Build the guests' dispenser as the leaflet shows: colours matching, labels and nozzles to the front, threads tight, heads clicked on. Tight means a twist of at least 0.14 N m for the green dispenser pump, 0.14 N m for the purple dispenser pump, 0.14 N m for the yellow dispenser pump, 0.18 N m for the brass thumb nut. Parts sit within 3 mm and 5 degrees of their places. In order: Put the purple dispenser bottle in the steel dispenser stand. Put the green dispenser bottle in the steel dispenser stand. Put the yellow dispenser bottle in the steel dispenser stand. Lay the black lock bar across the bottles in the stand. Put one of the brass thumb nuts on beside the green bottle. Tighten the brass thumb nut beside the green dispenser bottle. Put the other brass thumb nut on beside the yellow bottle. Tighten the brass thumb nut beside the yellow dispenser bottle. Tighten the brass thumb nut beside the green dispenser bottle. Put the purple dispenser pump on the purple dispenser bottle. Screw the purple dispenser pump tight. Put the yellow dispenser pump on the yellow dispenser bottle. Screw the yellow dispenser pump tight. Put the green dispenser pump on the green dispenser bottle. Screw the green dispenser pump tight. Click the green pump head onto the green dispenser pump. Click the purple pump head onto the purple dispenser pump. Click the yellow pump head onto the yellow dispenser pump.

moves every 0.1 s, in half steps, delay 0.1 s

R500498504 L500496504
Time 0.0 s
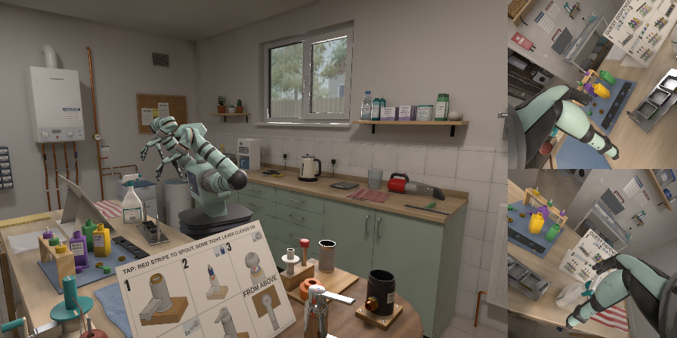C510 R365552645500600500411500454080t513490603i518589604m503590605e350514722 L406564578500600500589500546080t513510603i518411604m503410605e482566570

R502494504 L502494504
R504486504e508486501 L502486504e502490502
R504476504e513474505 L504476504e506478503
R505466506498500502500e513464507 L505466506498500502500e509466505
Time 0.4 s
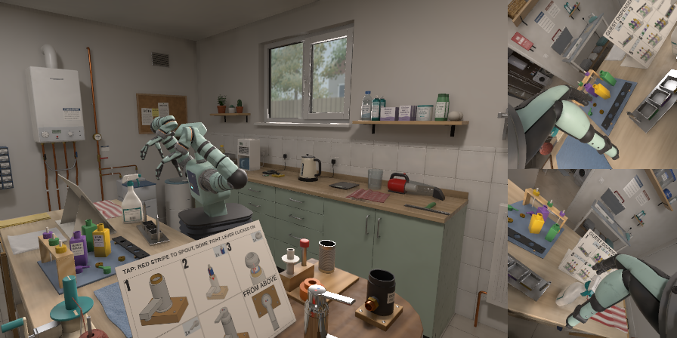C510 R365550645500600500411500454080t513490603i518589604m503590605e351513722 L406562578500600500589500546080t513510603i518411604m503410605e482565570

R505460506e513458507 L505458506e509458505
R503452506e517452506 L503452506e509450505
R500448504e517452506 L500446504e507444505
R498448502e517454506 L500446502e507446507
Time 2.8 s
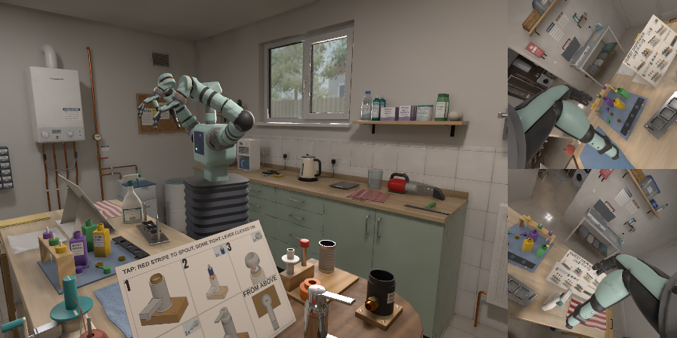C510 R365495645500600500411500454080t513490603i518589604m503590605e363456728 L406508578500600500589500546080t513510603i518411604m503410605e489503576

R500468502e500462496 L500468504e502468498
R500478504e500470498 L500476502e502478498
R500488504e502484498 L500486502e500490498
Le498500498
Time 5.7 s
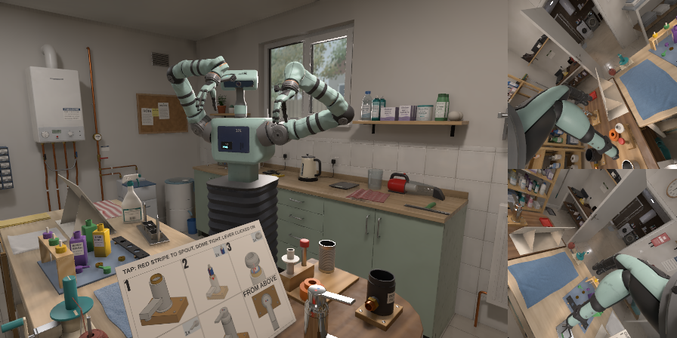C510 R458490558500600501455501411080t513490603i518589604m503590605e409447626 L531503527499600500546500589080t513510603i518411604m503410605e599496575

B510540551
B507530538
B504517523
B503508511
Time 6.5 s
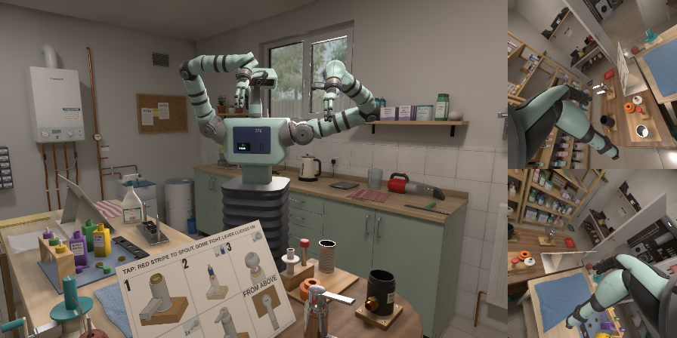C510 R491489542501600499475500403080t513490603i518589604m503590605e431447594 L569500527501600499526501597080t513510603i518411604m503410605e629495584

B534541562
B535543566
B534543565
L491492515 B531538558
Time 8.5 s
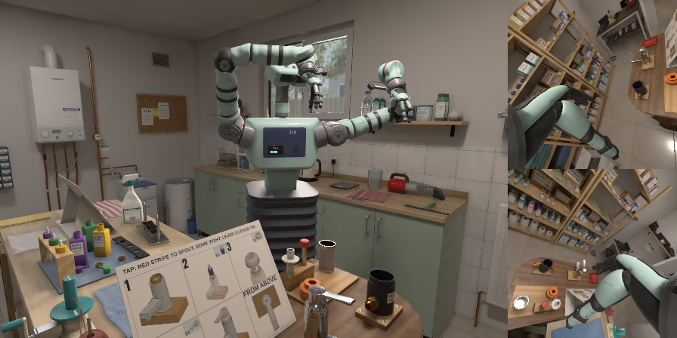C510 R551490511501600500509500400080t513490603i518589604m503590605e474448540 L629502523500600500491500600080t513510603i518411604m503410605e663495599

R504512496507496491500
R501520492511496485500
R499524490516496480500e475524470
R497528490520496478500e473530468
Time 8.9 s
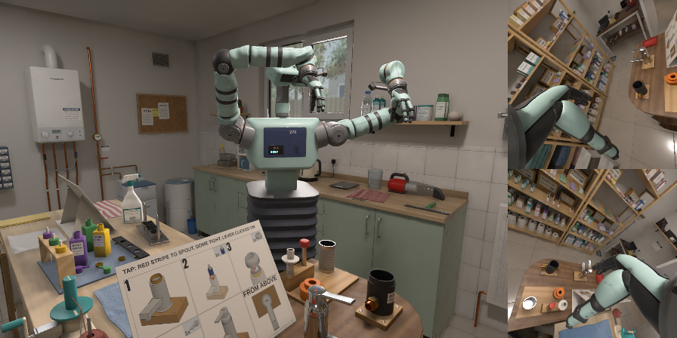C510 R553493510507600506511505401080t513490603i518589604m503590605e472451536 L630502523500600500491500600080t513510603i518411604m503410605e663495599

R499530492521496472500e466538463
R503532494525496467500e460548458
R503534494529498463500e454556456
R501534494534502456500e446566457
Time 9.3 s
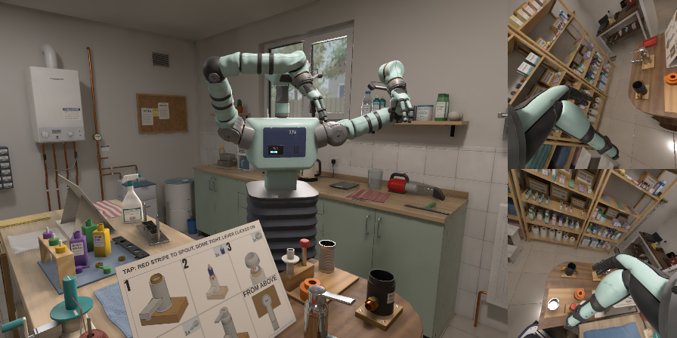C510 R555500508526594523517519403080t513490603i518589604m503590605e464459528 L629502523500600500491500600080t513510603i518411604m503410605e663495599

R497530494538504452500e440574462 L498498502
R491524493539508448500e435580468
R483518492543512444500e429588477
R477512490546516441500e426594485
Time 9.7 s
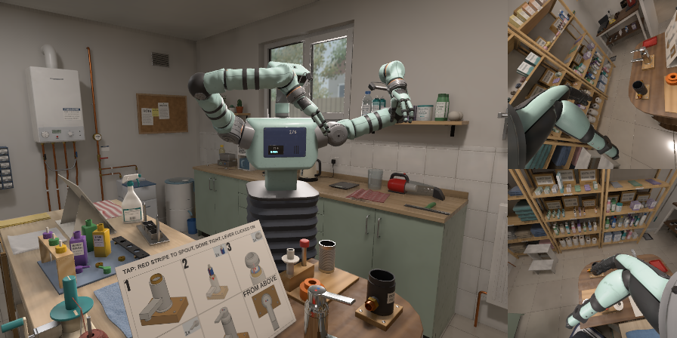C510 R556507507557569545524538411080t513490603i518589604m503590605e451474520 L630502523500600500491500600080t513510603i518411604m503410605e663495599

R466508485550522439500e423598497
R456502478552528437500e419598512
R443502471554532434500e418598526
R428502467554536434500
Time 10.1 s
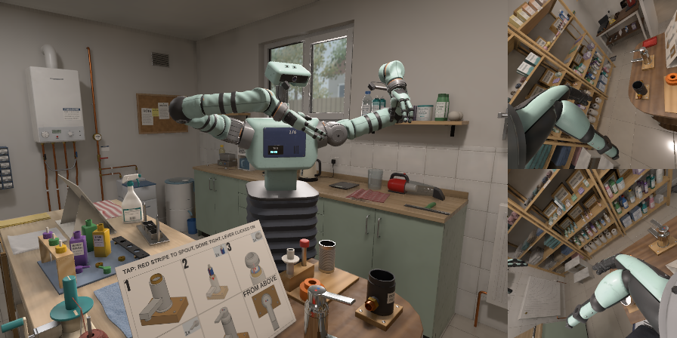C510 R550507503585517549532556424080t513490603i518589604m503590605e434495519 L630502523500600500491500600080t513510603i518411604m503410605e663495599

R412506460554540434500
R396512460554544434500
R384520461554548436500
R372528468550550439500
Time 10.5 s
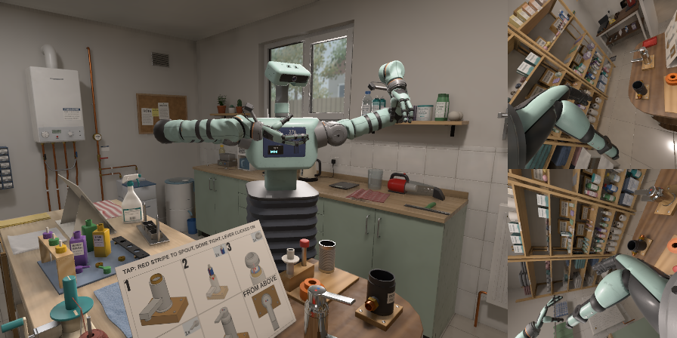C510 R532507493589458516542567439080t513490603i518589604m503590605e416513531 L630502523500600500491500600080t513510603i518411604m503410605e663495599

R363538477547552443500e445536594
R360546488545554445500e449510595
R355550498539558448500e459498592
R329564479534570455500e468498586
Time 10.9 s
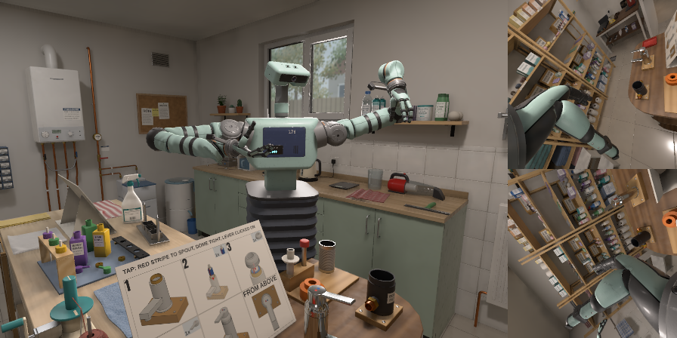C510 R501515485560429463549569446080t513490603i518589604m503590605e403520552 L629502523500600500491500600080t513510603i518411604m503410605e663495599

R260590427523598466500e480516566
R189614406512620483500e491538547
R152626440508628499500e494550541
R145616507507628507500e498554540
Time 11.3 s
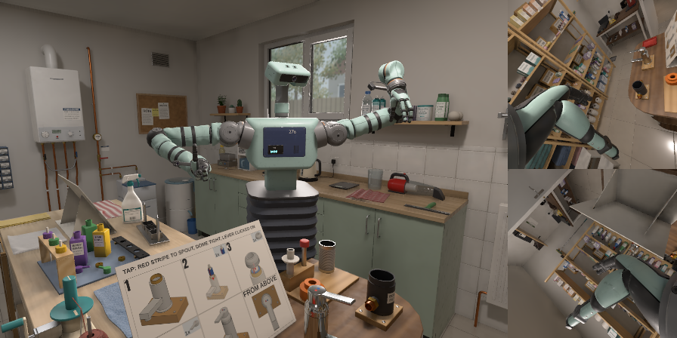C510 R448534470501429429523569431080t513490603i518589604m503590605e398522567 L630502523500600500491500600080t513510603i518411604m503410605e663495599

R159578566497626494500e500554542
R211512585470610459500e507560525
R286464571436584426500e511556505
R343456562417564412500
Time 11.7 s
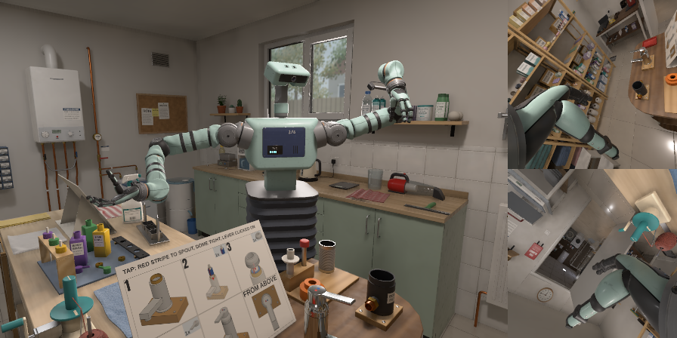C510 R373549479441430460467566433080t513490603i518589604m503590605e398533575 L629502523500600500491500600080t513510603i518411604m503410605e663495599

R376474564409556410500
R394500571407552415500e513542493
R409522575410550420500e512532495
R425540574412548424500e514534495
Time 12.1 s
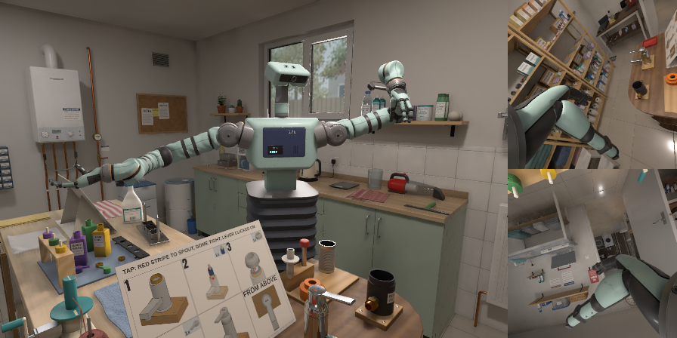C510 R342546496406482528468535412080t513490603i518589604m503590605e400542575 L629502523500600500491500600080t513510603i518411604m503410605e663495599

R443552570417546428500e514534497
R460558564421544433500e512530499
R475560555428544441500e512528499
R486556546434542446500e512524499
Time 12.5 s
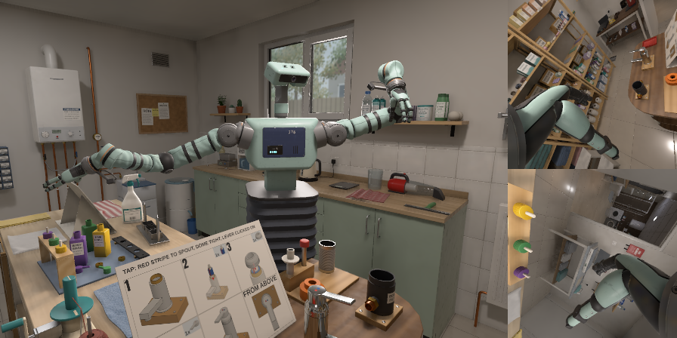C510 R329560511431556546446502416080t513490603i518589604m503590605e403549575 L629502523500600500491500600080t513510603i518411604m503410605e663495599

R494554537441536450500e510522501
R499548528447532455500e510518501
R502542524456530462500e508518501
R504534520463526467500e508514501
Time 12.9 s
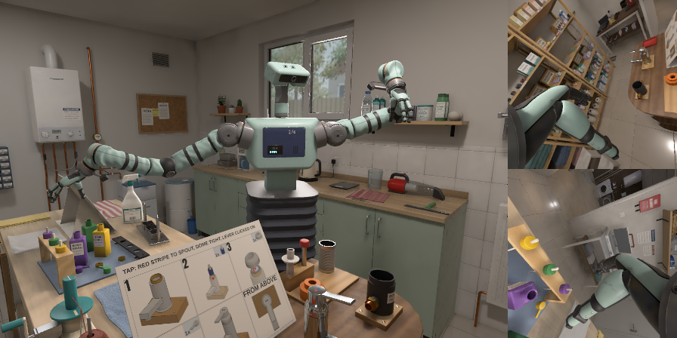C510 R328574519472593525423494436080t513490603i518589604m503590605e405553575 L629502523500600500491500600080t513510603i518411604m503410605e663495599

R506528516469522473500e506512501
R505518512478516480500
R505512508485512485500
R504506504491508491500
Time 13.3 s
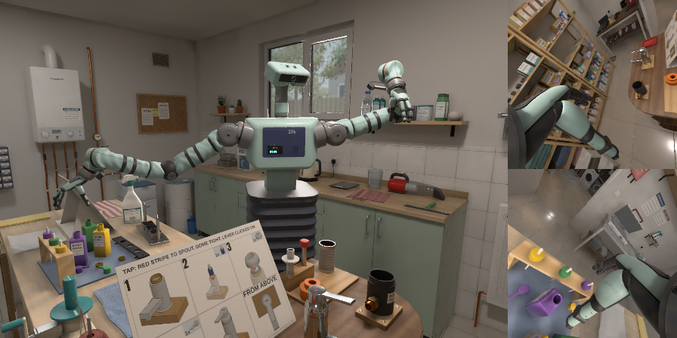C510 R329581522496600504413498451080t513490603i518589604m503590605e407556576 L629502523500600500491500600080t513510603i518411604m503410605e663495599

hold
hold
hold
hold
R502494502
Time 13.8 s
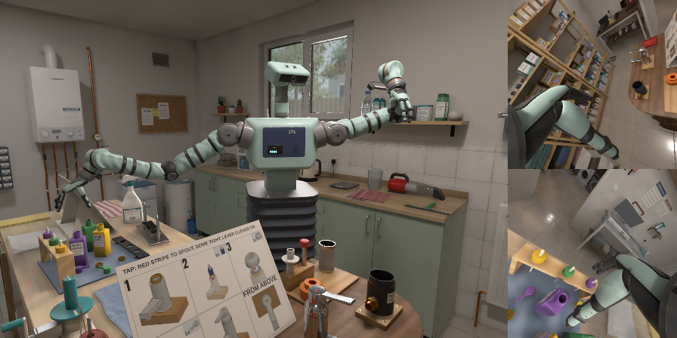C510 R330582522500600500411500454080t513490603i518589604m503590605e407557575 L629502523500600500491500600080t513510603i518411604m503410605e663495599

R502492502
hold
hold
R502512500t500501500i500499500m500499500
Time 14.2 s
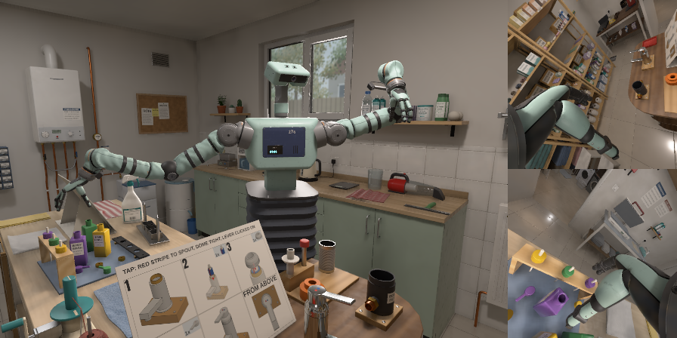C510 R330582522500600500411500454080t513490603i518589604m503590605e407556576 L629502523500600500491500600080t513510603i518411604m503410605e663495599

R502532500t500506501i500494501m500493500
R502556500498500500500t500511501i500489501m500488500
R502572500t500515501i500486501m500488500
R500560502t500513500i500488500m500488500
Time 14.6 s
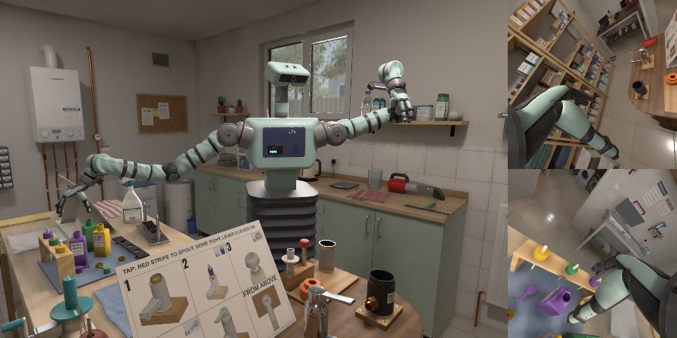C510 R330589522500600500411500454075t513495604i518583605m503583605e408559576 L629502523500600500491500600080t513510603i518411604m503410605e663495599

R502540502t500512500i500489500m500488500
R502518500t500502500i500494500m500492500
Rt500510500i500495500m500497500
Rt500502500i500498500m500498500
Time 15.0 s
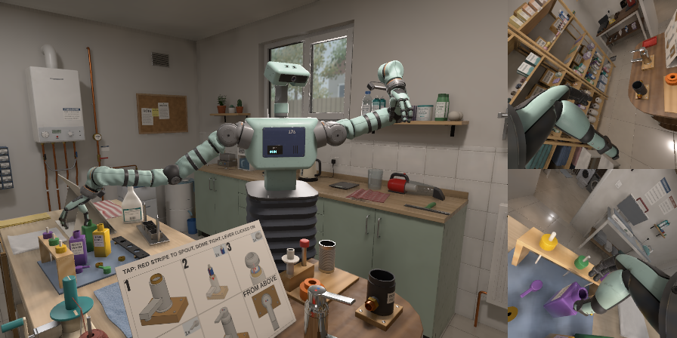C510 R330599522500600499411500454047t513509605i518569606m504569605e410561576 L629502523500600500491500600080t513510603i518411604m503410605e663495599

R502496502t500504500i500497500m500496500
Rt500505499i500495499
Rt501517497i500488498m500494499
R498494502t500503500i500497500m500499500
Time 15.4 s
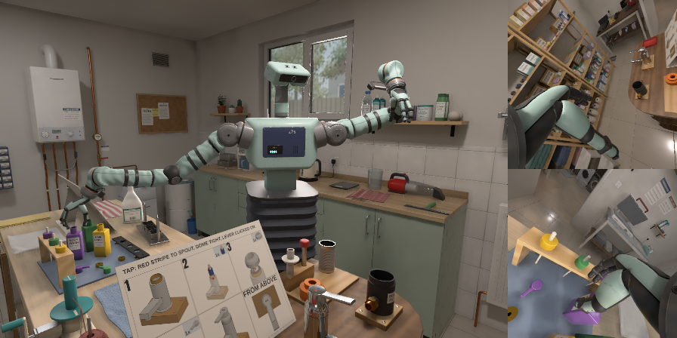C510 R330599522500600499411500454039t513513605i518565605m504566605e410561576 L629502523500600500491500600080t513510603i518411604m503410605e663495599

R489484513500504500500t500496501i500503501
R477474528500510500500i500506501
R464482544502516500500
R459496552502518500500
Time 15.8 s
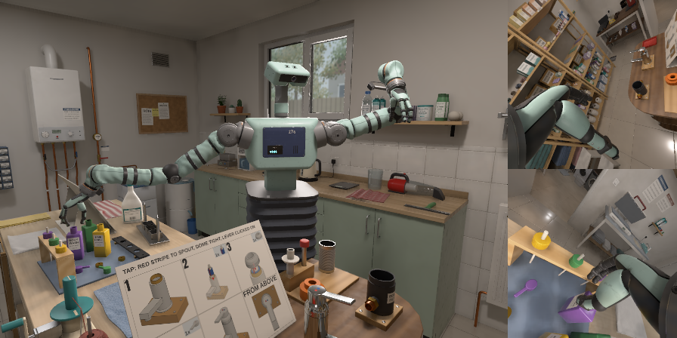C510 R327597525500600499409500457035t513516605i518563605m504564605e409559577 L629502523500600500491500600080t513510603i518411604m503410605e663495599

R468510541500514500500
R480518524500508502500
R493512509
hold
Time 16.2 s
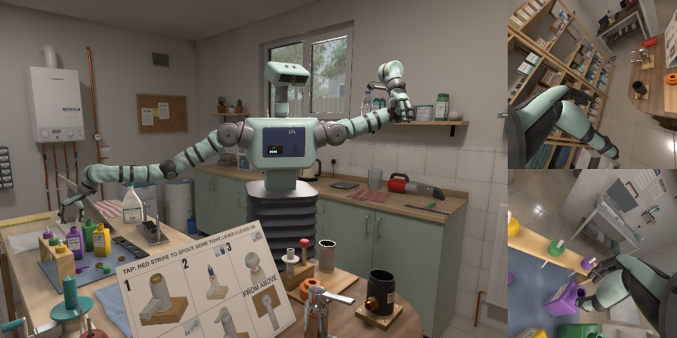C510 R320599534500600500406500467038t513514605i518564605m504565605e406555577 L629502523500600500491500600080t513510603i518411604m503410605e663495599

R502496500
hold
R502498500
R500514502500502500500
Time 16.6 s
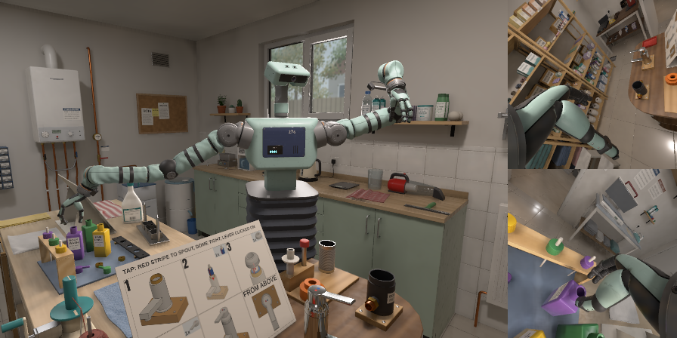C510 R320600534500600500406500467038t513514605i518564605m504565605e406555577 L629502523500600500491500600080t513510603i518411604m503410605e663495599

R496528504
R498530504
R500524502
R502518500
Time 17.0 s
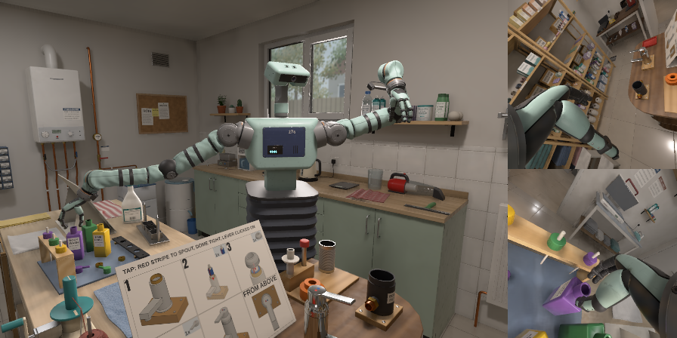C510 R319605535500600500405500468038t513514605i518564605m504565605e406555576 L629502523500600500491500600080t513510603i518411604m503410605e663495599

R502512500
hold
hold
hold
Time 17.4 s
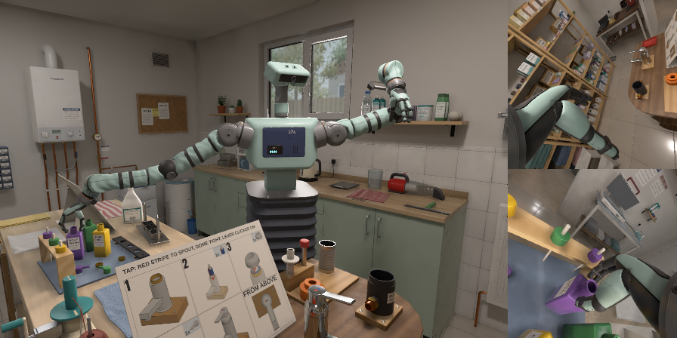C510 R319609535500600500405500468038t513514605i518564605m504565605e406555574 L629502523500600500491500600080t513510603i518411604m503410605e663495599

Rt500508500i500494500m500494500
Rt500514500i500489500m500489500
Rt500514500i500488500m500488500
Rt500506500i500493500
Rt500502499i500498499m500499499
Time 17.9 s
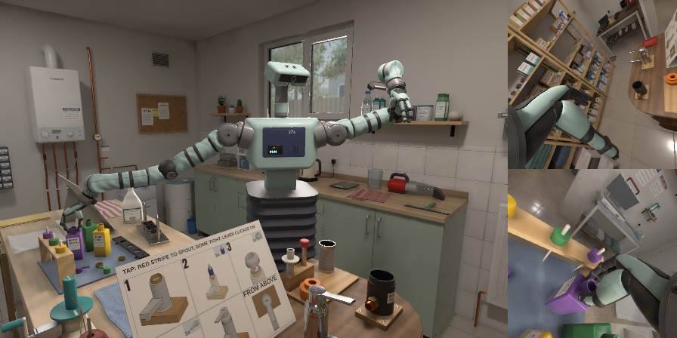C510 R319608535500600500405500468019t513524606i518555606m504555606e406555575 L629502523500600500491500600080t513510603i518411604m503410605e663495599

Rt500507498i500497499m500499499
Rt501512496i500495498m500498498
Rt501514496i500493498m500496499
R502488500
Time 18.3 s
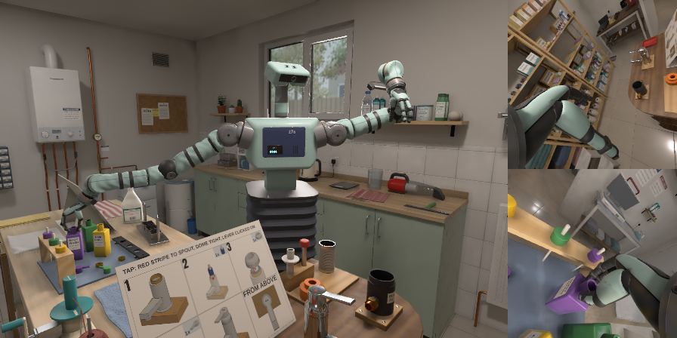C510 R319609535500600500405500468018t513525605i518555605m503555605e406555575 L629502523500600500491500600080t513510603i518411604m503410605e663495599

R502472500t501511497i499492498
R502450502m500495498
R502428502
R504408504500496500500
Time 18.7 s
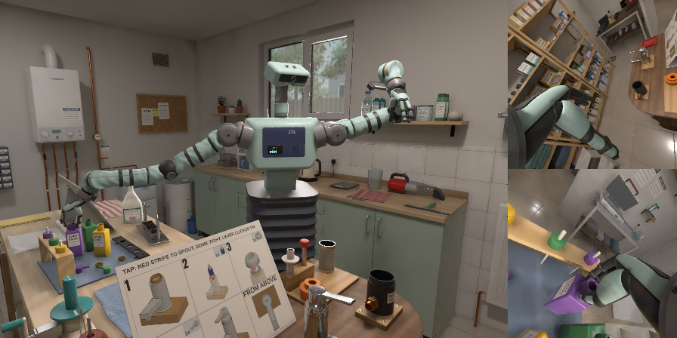C510 R319603535500600500405500468017t513525605i518555605m503555606e406555576 L629502523500600500491500600080t513510603i518411604m503410605e663495599

R507392509500494500500
R514388517500488500500
R523390526500480498500
R536412541500470498500
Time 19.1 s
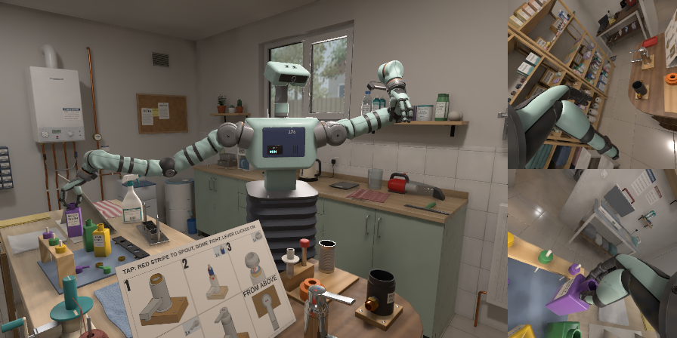C510 R321581537499600500407499463017t513525605i518555605m503555605e405553581 L629502523500600500491500600080t513510603i518411604m503410605e663495599

R550446561502454498500
R562482576502442498500
R564514584500438498500
R567532586500438498500
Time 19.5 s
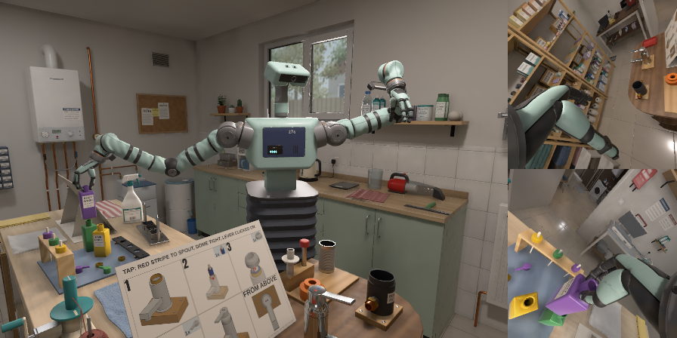C510 R331569549499600500424500435017t513525605i518555605m503555605e406556594 L629502523500600500491500600080t513510603i518411604m503410605e663495599

R566536584500436498500
R566536582500436498500e534522559
R568536582500436498500e532514557
R568536582502436498500e530504559
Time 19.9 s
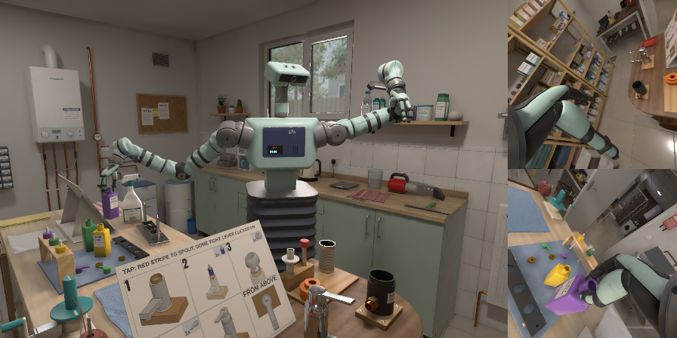C510 R345577568499600500462499407017t513525605i518555605m503555605e415563609 L629502523500600500491500600080t513510603i518411604m503410605e663495599

R566536582502438498500e530496559
R566538582500438496500e530492559
R566538582500436496500e528488558
R562538576502440498500
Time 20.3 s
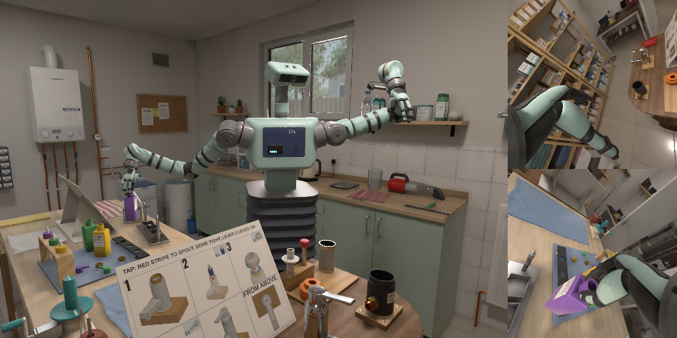C510 R361587589499600500515500401017t513525605i518555605m503555605e424564625 L629502523500600500491500600080t513510603i518411604m503410605e663495599

R555538565502450498500
R541534550500462496500e520482538
R527530530500476496500e510486525
R513520513500488498500e507494513
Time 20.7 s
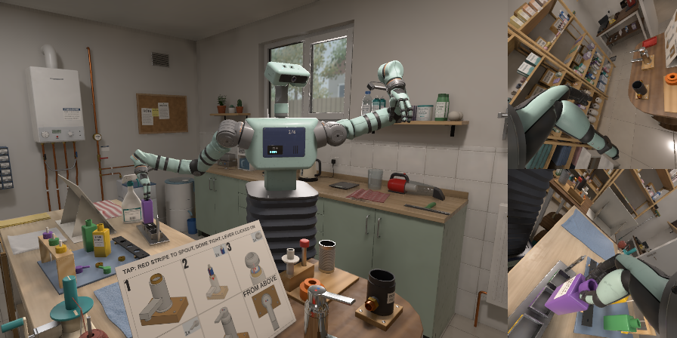C510 R371594601499600500546500411017t513525605i518555605m503555605e428561632 L629502524500600500491500600080t513510603i518411604m503410605e663495599

R506508503
R502500500502498500500
hold
hold
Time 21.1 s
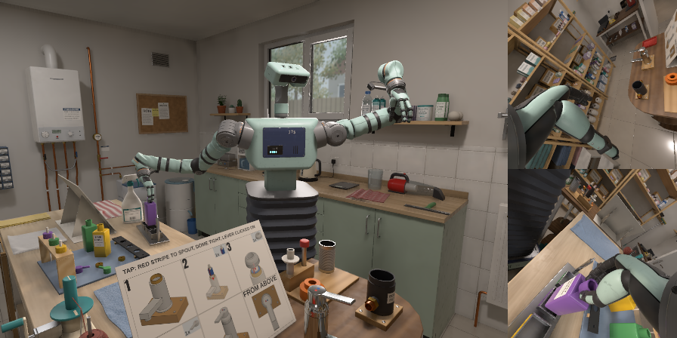C510 R373597603500600500551500414017t513525605i518555605m503555605e428561634 L629502523500600500491500600080t513510603i518411604m503410605e663495599

hold
hold
R500498496
R499498494
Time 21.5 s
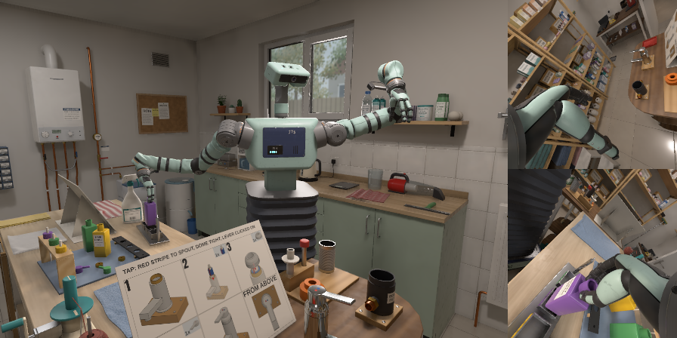C510 R373597604500600500551500414017t513525605i518555605m503555605e428561634 L629502523500600500491500600080t513510603i518411604m503410605e663495599

hold
hold
hold
R500504498498506498500
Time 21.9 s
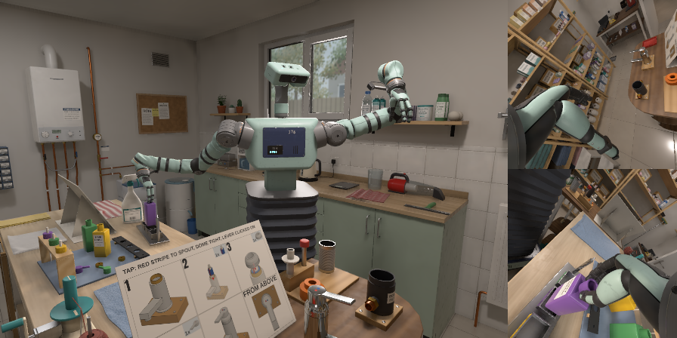C510 R373597603500600500551500414017t513525605i518555605m503555605e428561633 L629502523500600500491500600080t513510603i518411604m503410605e663495599

R500510498498510496500
R500508498
R500502498500502500500
R500502498
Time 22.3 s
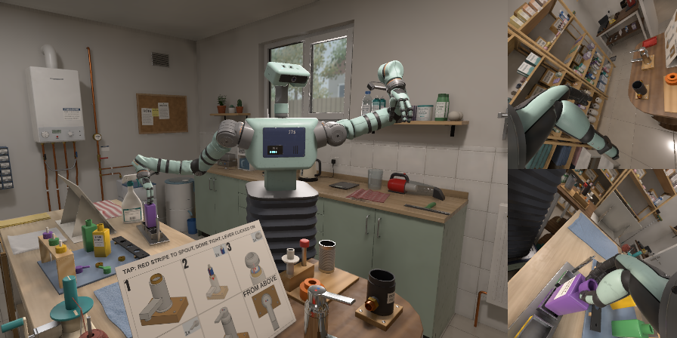C510 R372599603502600499547498412017t513525605i518555605m503555605e429562633 L629502524500600500491500600080t513510603i518411604m503410605e663495599

R502506498
R502508498
R500508498
R500508498
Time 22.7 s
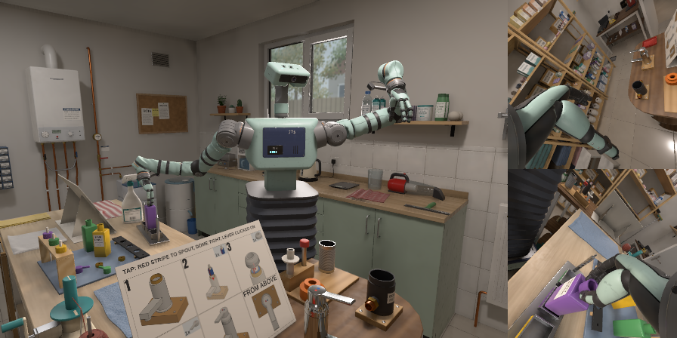C510 R373601603501600499547498412017t513525605i518555605m503555605e429563632 L629502523500600500491500600080t513510603i518411604m503410605e663495599

R500506498
R500502498
hold
hold
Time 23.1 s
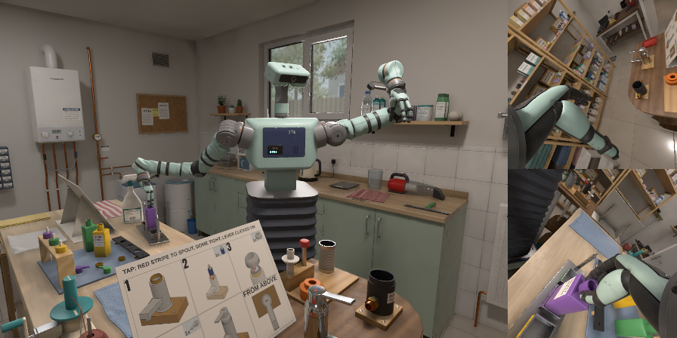C510 R372603603502600499547498412017t513525605i518555605m503555605e429564631 L629502523500600500491500600080t513510603i518411604m503410605e663495599

R502508498
R502518498
R502520496
R502518496
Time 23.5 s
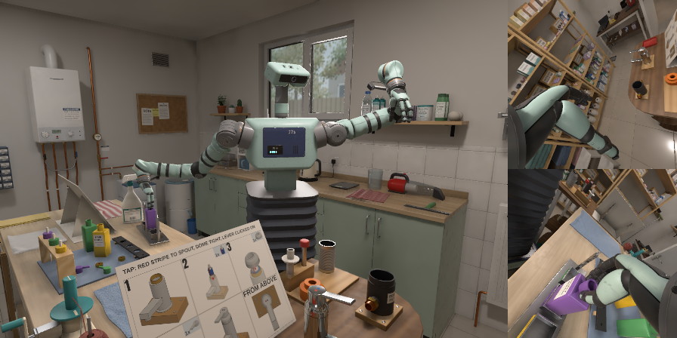C510 R373606603502600499547498412017t513525605i518555605m503555605e429565630 L629502524500600500491500600080t513510603i518411604m503410605e663495599

R500510498
hold
hold
hold
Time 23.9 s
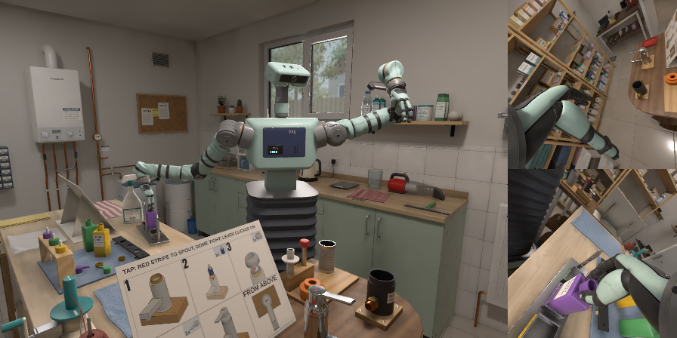C510 R373608603501600499547498412017t513525605i518555605m503555605e429566629 L629502524500600500491500600080t513510603i518411604m503410605e663495599

Rt500509498i500494498m501497499
Rt500503500i500498500m500499500
Rt500499500i500501500m500501500
Rt500499500i500502500m500502500
Rt500499500i500502500m500502500
Rt500498500i500503500m500503500
Rt500494499i500505500m500505500
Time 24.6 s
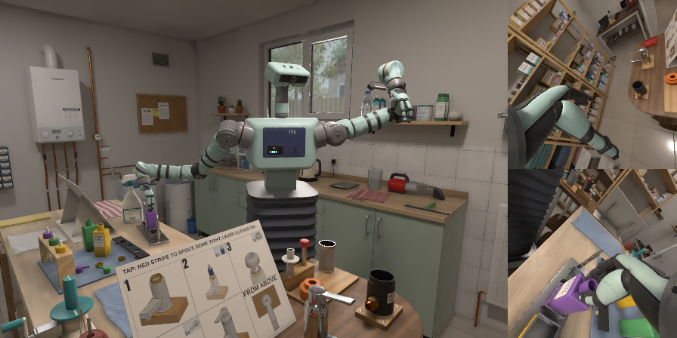C510 R373608603501600499547498412021t513523605i518556605m503556605e429566628 L629502523500600500491500600080t513510603i518411604m503410605e663495599

Rt500491499i500508500m500508500
Rm500506500
hold
hold
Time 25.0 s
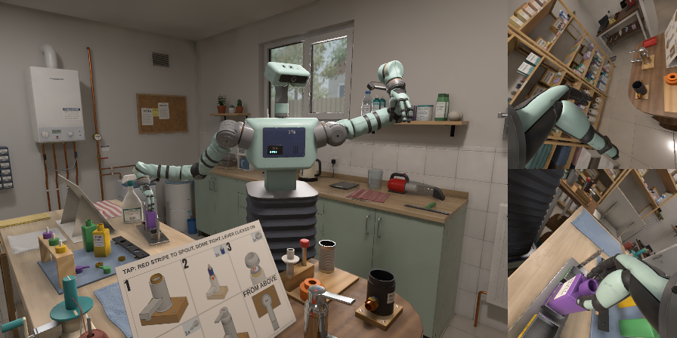C510 R372608603501600499547498412035t513515604i518564606m503563605e429566628 L629502523500600500491500600080t513510603i518411604m503410605e663495599

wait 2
R500496498
R500492498
R502476498
R497456494500502500500e497486512
